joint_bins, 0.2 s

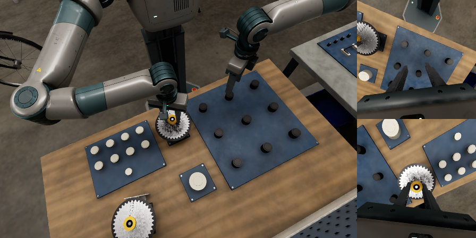R joints 79 37 -88 125 -100 91 119, 478 -134 142, 0 0 -100, -52 -86 0, 40. L joints 97 37 -99 130 -90 82 -52, 454 136 203, 0 0 -100, -58 82 0, 61. Torso joints 811. Base. Camera 796 -178 799, -42 9 -90, 33 94 -6

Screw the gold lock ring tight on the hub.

128 128 128 128 128 128 128 0 128 128 128 128 128 128 128 121 128 128 128 128
